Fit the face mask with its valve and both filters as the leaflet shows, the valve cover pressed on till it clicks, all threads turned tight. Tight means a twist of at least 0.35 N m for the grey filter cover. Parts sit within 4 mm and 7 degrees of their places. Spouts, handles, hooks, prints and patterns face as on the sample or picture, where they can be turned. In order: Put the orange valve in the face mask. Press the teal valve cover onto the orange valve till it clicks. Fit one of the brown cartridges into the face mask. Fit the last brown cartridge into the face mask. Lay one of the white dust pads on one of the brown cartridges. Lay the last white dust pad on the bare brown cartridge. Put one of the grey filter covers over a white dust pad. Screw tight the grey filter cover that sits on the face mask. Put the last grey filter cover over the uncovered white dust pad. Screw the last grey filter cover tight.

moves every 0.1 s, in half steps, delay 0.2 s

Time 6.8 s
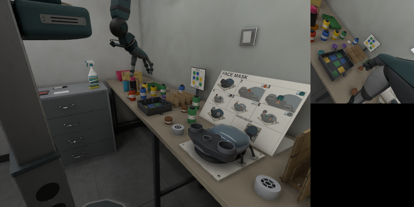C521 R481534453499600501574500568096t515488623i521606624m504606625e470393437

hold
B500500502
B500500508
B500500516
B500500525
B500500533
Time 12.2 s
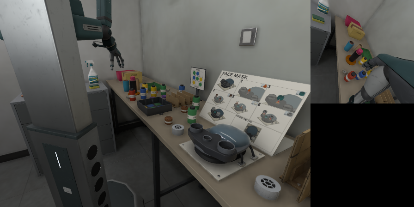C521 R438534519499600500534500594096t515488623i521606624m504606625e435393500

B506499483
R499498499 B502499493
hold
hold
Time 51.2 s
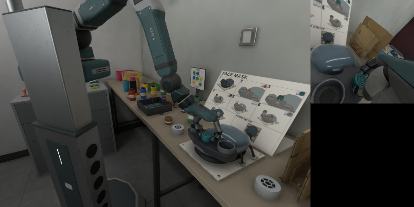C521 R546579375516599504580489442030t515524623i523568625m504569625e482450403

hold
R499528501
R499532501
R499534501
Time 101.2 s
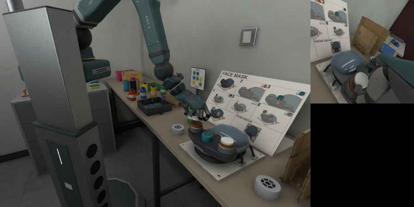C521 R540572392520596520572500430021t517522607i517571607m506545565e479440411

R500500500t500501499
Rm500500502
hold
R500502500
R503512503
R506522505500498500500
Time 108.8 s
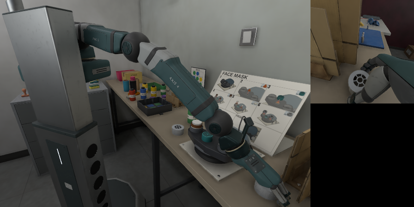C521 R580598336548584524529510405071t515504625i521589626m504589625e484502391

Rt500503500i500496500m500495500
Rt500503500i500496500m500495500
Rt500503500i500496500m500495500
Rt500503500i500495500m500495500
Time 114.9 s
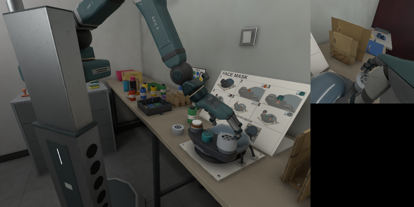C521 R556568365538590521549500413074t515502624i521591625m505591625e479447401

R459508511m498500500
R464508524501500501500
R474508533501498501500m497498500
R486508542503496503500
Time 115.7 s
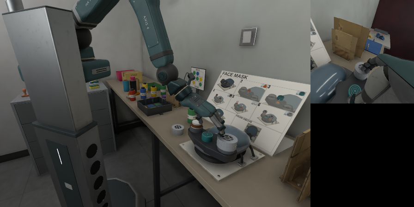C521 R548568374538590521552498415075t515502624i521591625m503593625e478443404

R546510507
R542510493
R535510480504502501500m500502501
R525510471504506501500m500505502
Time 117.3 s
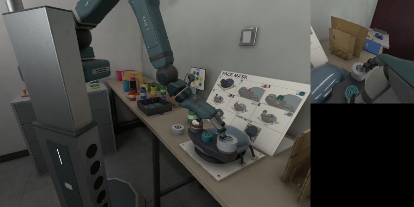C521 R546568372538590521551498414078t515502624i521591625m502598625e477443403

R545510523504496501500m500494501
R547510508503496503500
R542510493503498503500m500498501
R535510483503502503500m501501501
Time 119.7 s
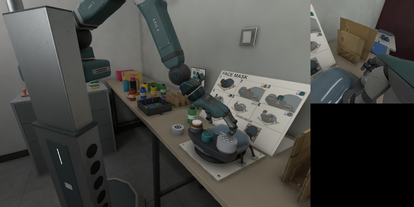C521 R558569373534591522557499418072t515502624i521591625m503586625e481447404

R502498489478474512500
R502500489478474512500
R501502490478474512500
R500502489476474514500
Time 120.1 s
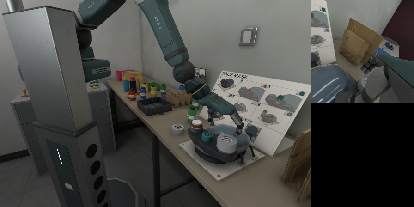C521 R559568370523597513571492430074t515502624i521591625m504591625e480447404

R500502489478472515500
R501502490479472513500
R501502490478474512500
R500500492478472512500
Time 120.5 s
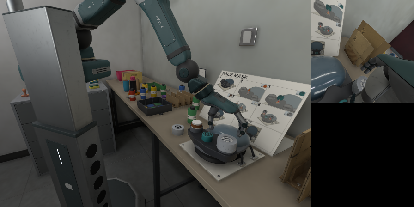C521 R558569367511599500584490447074t515502624i521591625m504591625e481448403

R500500492478472512500
R501502490478472512500
R500504489479472513500
R498502490479472513500
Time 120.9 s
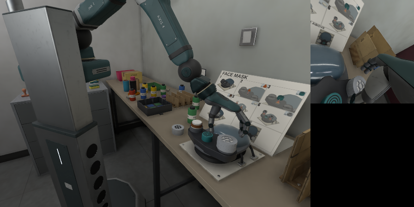C521 R558569364504599484594491468074t515502624i521591625m504591625e481449403

R498502490478472512500
R500504492479474511500
R500512492482478511500
R500522494486482509500
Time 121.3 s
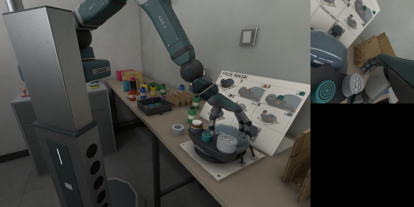C521 R558570361500595469599497489074t515502624i521591625m504591625e481450403

R500528497
R500528500499498501500
R497518500
hold
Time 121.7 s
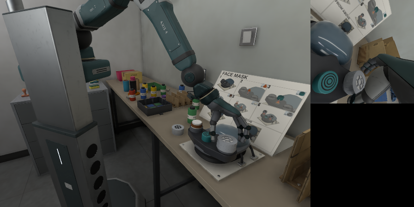C521 R558575360498593463600501497074t515502624i521591625m504591625e483454402

R500500500
hold
Rt500506500i500494500m500495500
hold
Rt500506500i500494500m500495500
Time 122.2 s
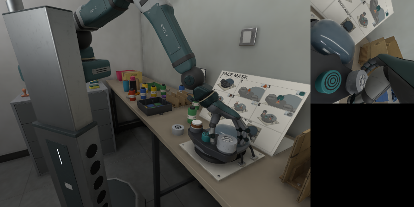C521 R558576360498593463600501497072t515503624i521590625m504590625e483454402

Rt500506500i500494500m500495500
Rt500505500i500494500m500495500
Rt500505500i500495500m500495500
Rt500500501i500499500m500495500
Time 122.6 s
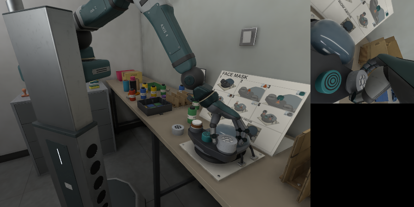C521 R558576360498593463600500497058t515510624i521582625m504583625e483454402

Rt500499500m500495500
Rt500507500i500496500m500498500
Rt502524497i499486499m500494499
Rt503537492i499477496m500489497
Rt503540489i499475494m501487496
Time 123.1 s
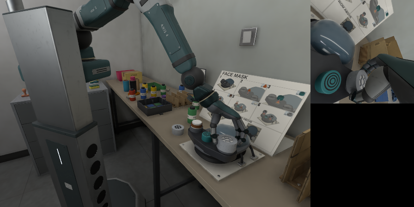C521 R558576360498593463600500497054t515511624i521580625m504580626e483454402

Rt504541489i499473494m501485496
R500500500
hold
Rt504541488
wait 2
R501500499507508498500
R503498497514518497500
R501498496520524497500
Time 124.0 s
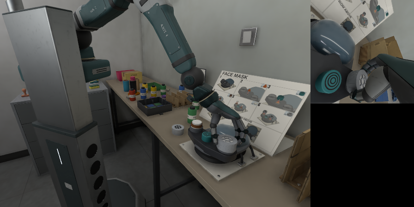C521 R557576360498594465600500495052t514513625i521579625m504579625e483454402

R501498496520526497500
R501498496520526497500
R501498496520526494500
R500498494520528494500
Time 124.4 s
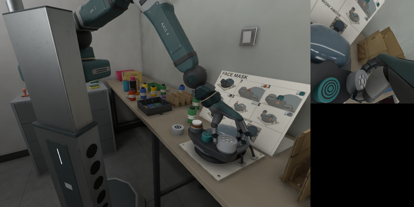C521 R558576360495598479597500477052t512512624i521579625m504579625e483455401

R500498494520528494500t508541488m500486497
R500498494520530491500
R497498494518530490500t510541488
R497498494518530490500
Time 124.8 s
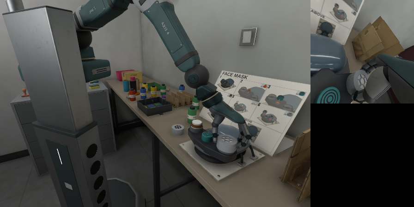C521 R558576360498600494591499458052t510512624i522578626m504579625e483455400

R497498494518530490500t513542488
R496500493518530490500
R496500493517530488500
R494500495512524490500t516542488
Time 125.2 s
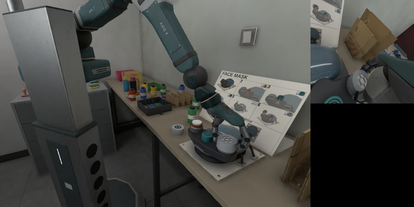C521 R558576360505600506580499440052t508512624i522578626m505580624e482455399

R494500495508516491500
R494500495507512493500
R496500496507512493500t519542488i497475493
R496500493508514494500
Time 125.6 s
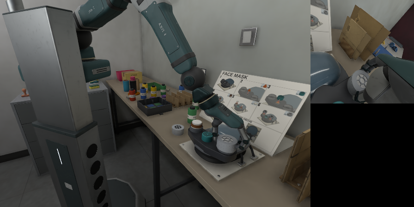C521 R558575360512599511573499432051t507513624i523578626m505580624e482455399

R500500500500500500500
Rt521542487m498485498
hold
Rt522543487
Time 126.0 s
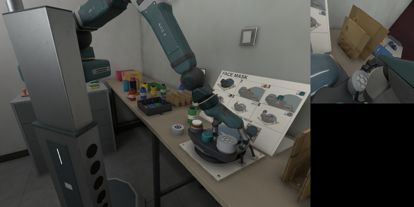C521 R558575360512599512573499432051t508512624i522578626m504580624e482455399

hold
R500500500500500500500
hold
Rt523543487
hold
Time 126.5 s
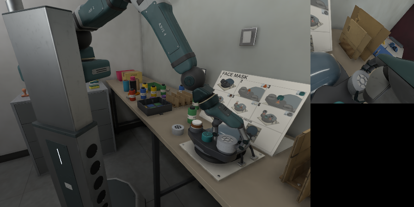C521 R558575360511599511575499433051t509512624i521578626m503580624e482455399

hold
Rt513523497i499487498m500493500
Rt499500500i500501500m500499500
Rt500498500i500502500m500502500
Rt502496500i500504500m500504500
Rt505490500i500509500m500510501
Rt506488500i500512499m500516501
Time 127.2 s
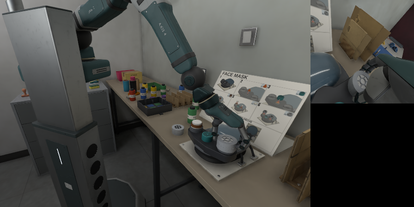C521 R558575361512599511574499433057t508509624i521581626m503583624e482455399

R499500499t505493500i500508499m500509500
Rt503499500m501500500
Rt502502500
hold
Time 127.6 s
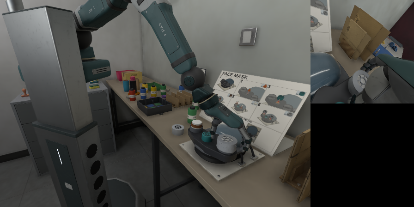C521 R558576360512599511573499432078t514500624i521591625m504594625e482455399

hold
hold
R499484499501504499500
R497468500
R490454510501502499500
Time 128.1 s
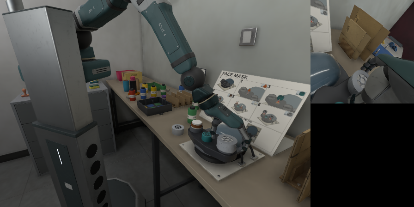C521 R558574360512599512573499431075t515501624i521591625m504591625e482454399

R484448526501502499500t500501500
R468462552504502496500
R451480572505502494500
R443492584505502494500
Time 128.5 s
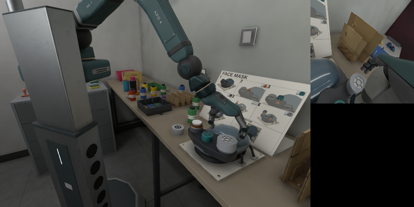C521 R554565366515598513571499430075t515502624i521591625m504591625e478444403

R443496587508502494500
R443500587508500494500
R444502590507500496500
R445504588508498494500
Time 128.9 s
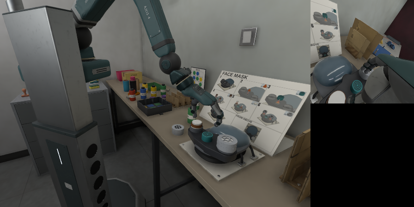C521 R542564384520596518570498429074t515502624i521591625m504591625e474435410

R445506588508498494500
R446514587508498494500
R448524585507496496500
R458548571506496497500
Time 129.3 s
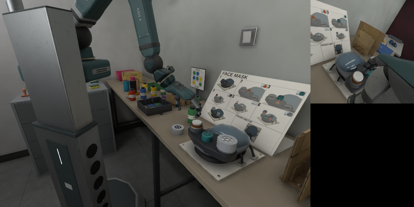C521 R530565403524594523571499430074t515502624i521591625m504591625e474432416

R474570555506496497500
R493578540504496498500
R505572530503494500500
R508554521
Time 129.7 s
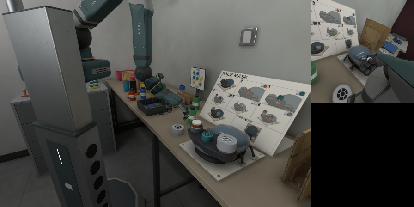C521 R523578415526593527573499432074t515502624i521591625m504591625e484443418

R507534512500496500500
R504516504
hold
hold
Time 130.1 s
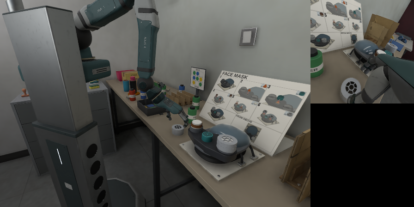C521 R525587418525593528575500434074t515502624i521591625m504591625e489451419

hold
R500512506499498501500
R500526508499496501500
R502532510499496501500
R503530508499496501500
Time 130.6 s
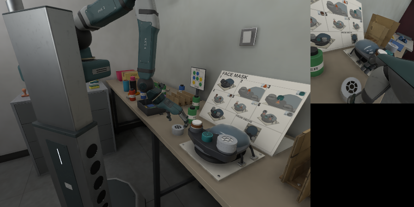C521 R525588419524593528576500435074t515502624i521591625m504591625e490454420

R504528507
R504526507500498500500
R506522505
R506518505500498500500
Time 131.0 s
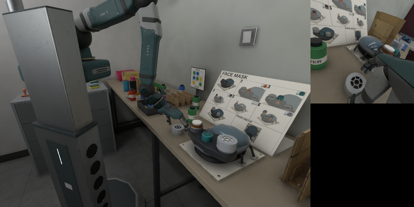C521 R526595420523593528578500437074t515502624i521591625m504591625e493460420

R504510504
hold
hold
Rt500507500i500494500m500495500
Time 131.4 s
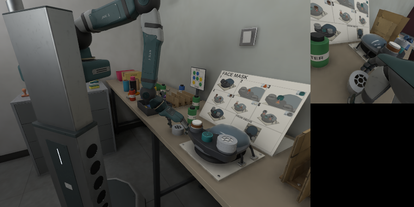C521 R527598421522593528578500438074t515502624i521591625m504591625e494462421

hold
Rt500507500i500494500m500495500
Rt500506500i500494500m500495500
Rt500506500i500495500m500495500
Ri500495500m500495500
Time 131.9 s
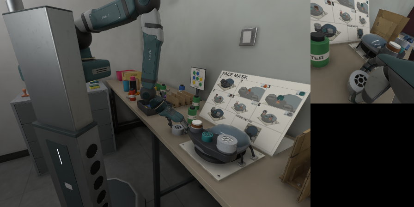C521 R527598421522593528578500438061t515509624i521585625m504586625e494462421

Rt500499500i499500500m500495500
Rt500504500i500498500m500499500
Rt501511500i500494500m500499500
Rt501518498i500490499m500497499
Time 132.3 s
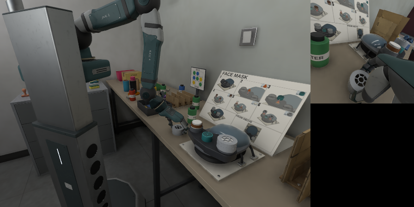C521 R527598421522593528578500438057t515510624i521582625m504582625e494462421

Rm500495499
Rt501517498i499488499m500494499
hold
hold
R500480500t500516498m500494499
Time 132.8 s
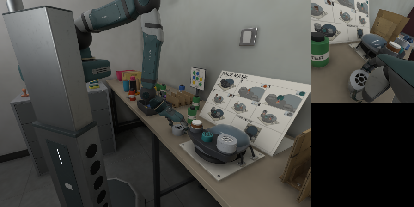C521 R527598421522593528578500438054t515513624i521581625m504582625e494462421

R500458500
R500432500
R500414500
R503404494500502500500
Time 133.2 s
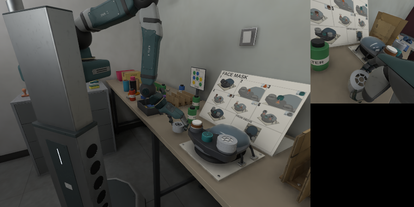C521 R527590421522593528578500438053t515513624i521581626m504582625e491454421

R508404483500504500500
R517422461500508500500
R528442438500512500500
R533464424500516500500
